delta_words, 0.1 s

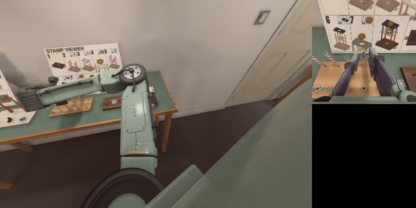R -471 416 470, -17 57 81, 98 -1 21, 24. Base. Camera 514, 0 74 68, 100 0 0

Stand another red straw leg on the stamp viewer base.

R left 3 down 19 away 11 tipaway 0 B500500500
